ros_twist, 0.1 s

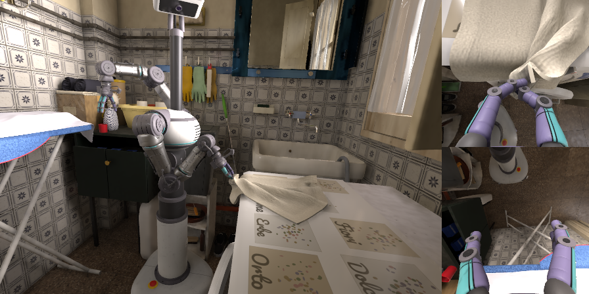R 271 53 244, 0 0 -100, 0 100 0, 83, tips 0 -50 96, 8 49 97, -8 49 97. L -296 133 18, -65 11 -75, 10 99 6, 0, tips 0 1 95, 8 8 92, -8 -7 97. Camera -350 893 316, 13 -96 -23, -99 -15 5

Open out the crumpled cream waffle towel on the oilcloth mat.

right_twist: {linear: {x: 0.000, y: 0.000, z: 0.000}, angular: {x: 0.00, y: 0.00, z: 0.00}}
right_gripper: {position: 0.083}
right_thumb: {thumb_x: 0.000, thumb_y: 0.000, thumb_z: 0.000}
right_index: {index_x: 0.000, index_y: 0.000, index_z: 0.000}
right_middle: {middle_x: 0.000, middle_y: 0.000, middle_z: 0.000}
left_twist: {linear: {x: 0.000, y: 0.000, z: 0.000}, angular: {x: 0.00, y: 0.00, z: 0.00}}
left_gripper: {position: 0.012}
left_thumb: {thumb_x: 0.000, thumb_y: 0.210, thumb_z: 0.060}
left_index: {index_x: 0.000, index_y: -0.150, index_z: 0.030}
left_middle: {middle_x: 0.000, middle_y: -0.180, middle_z: 0.040}
